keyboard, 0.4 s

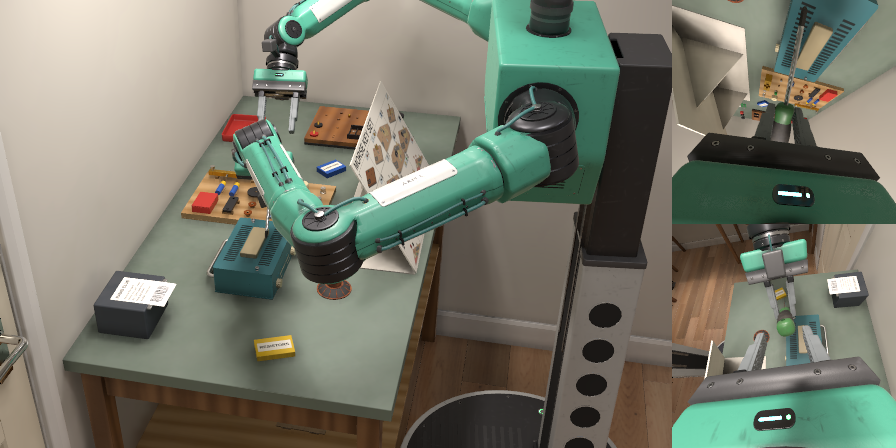R -125 919 1758, -7 67 -74, -100 0 10, 54. L -136 1003 1666, 5 79 61, -100 0 9, 26. Base. Camera 1245, 0 55 83, 100 0 0

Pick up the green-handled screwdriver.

L> d1 s1 x26
